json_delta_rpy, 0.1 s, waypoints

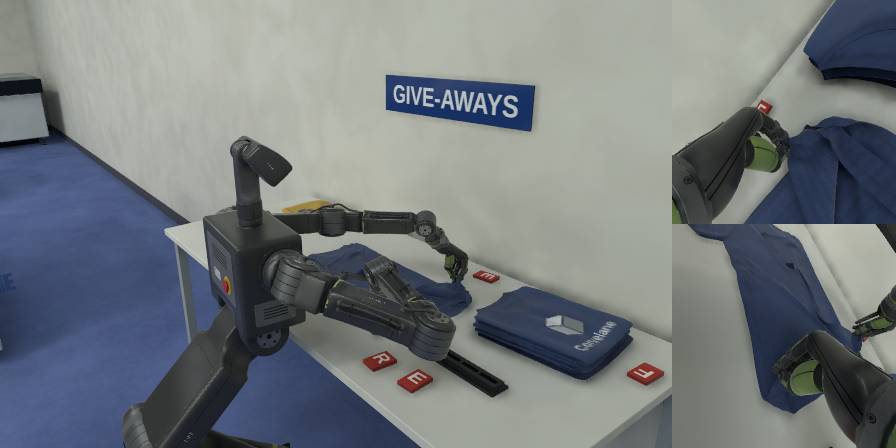R 351 -82 30, -3 -4 -100, 63 77 -5, 0, tips 13 47 121, 24 50 126, 2 50 126, -12 50 122, -28 53 109. L 686 -16 45, -4 0 -100, -97 25 4, 0, tips 15 -49 120, 21 -57 126, 5 -58 125, -13 -51 122, -28 -53 110. Base. Camera -405 -1262 828, 44 83 -34, 88 -48 -3

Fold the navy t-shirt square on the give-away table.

{"right": {"position": {"x": -0.2, "y": 0.0, "z": 0.1}, "rotation": {"roll": 0.5, "pitch": -0.1, "yaw": -0.3}, "grip": 0.01, "thumb": {"thumb_x": 0.0, "thumb_y": -1.6, "thumb_z": 0.5}, "index": {"index_x": -0.1, "index_y": 0.0, "index_z": 0.0}, "middle": {"middle_x": -0.1, "middle_y": 0.4, "middle_z": 0.1}, "ring": {"ring_x": 0.0, "ring_y": 0.1, "ring_z": 0.0}, "little": {"little_x": 0.1, "little_y": 0.1, "little_z": 0.0}}, "left": {"position": {"x": -11.5, "y": -12.7, "z": 19.4}, "rotation": {"roll": 0.2, "pitch": 0.8, "yaw": 0.0}, "thumb": {"thumb_x": 6.6, "thumb_y": -30.1, "thumb_z": -20.1}, "index": {"index_x": -1.3, "index_y": 25.4, "index_z": -12.2}, "middle": {"middle_x": 0.3, "middle_y": 12.5, "middle_z": -6.2}, "ring": {"ring_x": 0.0, "ring_y": 0.1, "ring_z": 0.0}, "little": {"little_x": 0.2, "little_y": -0.7, "little_z": 0.0}}, "base": {"forward": -0.3, "left": -0.2, "turn_left": 0.0}}
